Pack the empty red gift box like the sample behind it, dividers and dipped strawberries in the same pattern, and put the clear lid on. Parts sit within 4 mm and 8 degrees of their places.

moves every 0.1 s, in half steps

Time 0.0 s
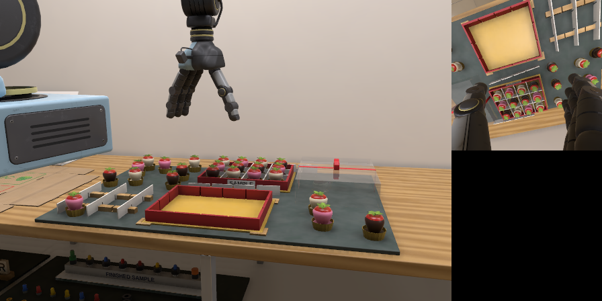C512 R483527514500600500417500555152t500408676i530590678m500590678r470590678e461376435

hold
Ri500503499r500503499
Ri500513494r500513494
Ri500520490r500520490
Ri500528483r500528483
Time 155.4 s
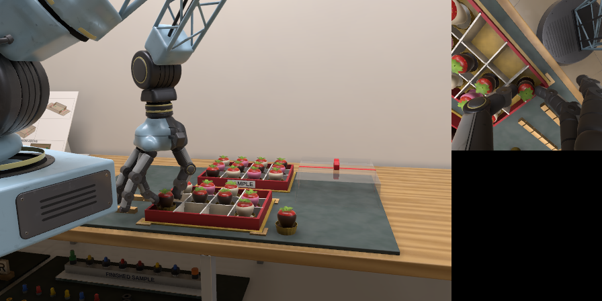C512 R462570471502600501414502449031t500471676i530603672m500525678r470603672e513427398

R500514498
hold
hold
R498498500
hold
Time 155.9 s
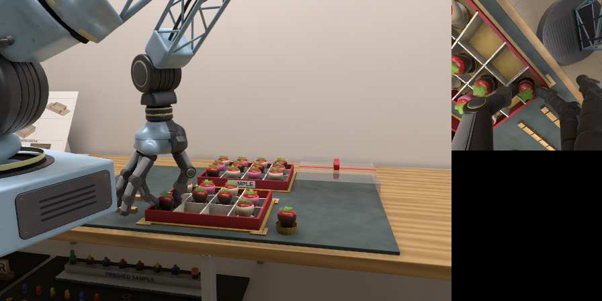C512 R462571471502600501414502449031t500471676i530603672m500525678r470603672e514428398

hold
R500502500t500502499m500497499
Rt500499500m500499500
Rm500501500
R500500500
Rt500499500m500501500
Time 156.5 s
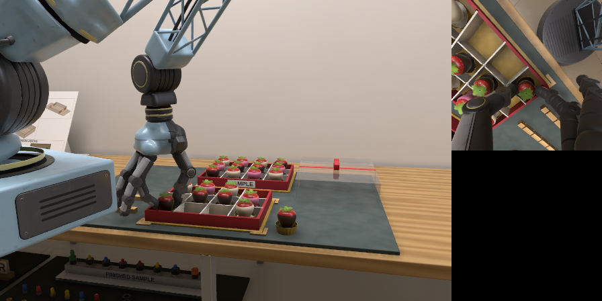C512 R462571471502600501414502449034t500469676i530603672m500527678r470603672e514429399

Rm500501500
R500496500t500494500i500501499m500505500r500501499
R500488500t500492500i500511493m500509500r500511493
R500472502t500491500i500517490m500510500r500516490
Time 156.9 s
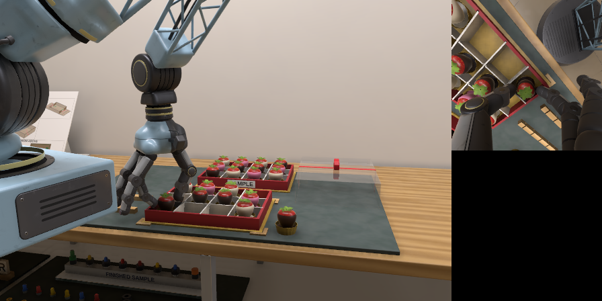C512 R462570471502600501414502449043t500465676i530605670m500531678r470605670e514428398

R497460510t500495500i500516490r500516490
R485462539i500510492r500511492e490492517
R471474571498500502500i500505495r500506495e499510560
R462488596i500505496r500503497e499520591
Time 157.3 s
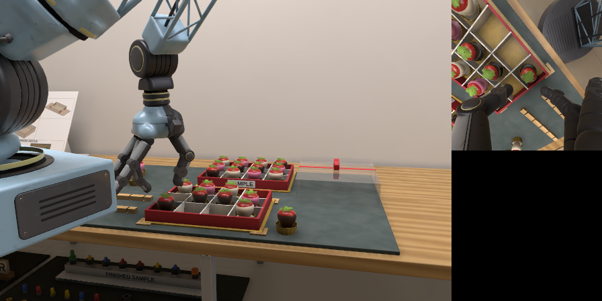C512 R459563479502600500414502449054t500460676i530619662m500538678r470621660e512426402

R459494604i500505496r500505496e494526600
R459496604e490528602
R459498606500500502500i500503497r500503497e488530599
R457498606e484532597
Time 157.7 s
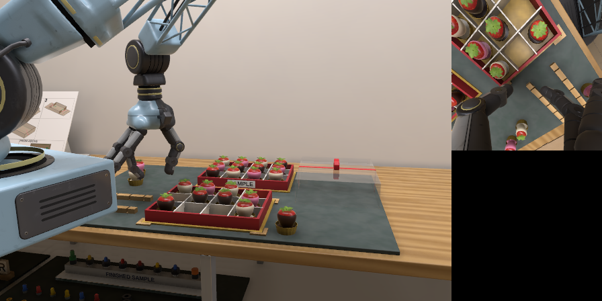C512 R451562501501600499414500449055t500460676i530624658m500538678r470625657e510432424

R457500606e479534592
R459500604e475534590
R459500606502500502500
R459500606
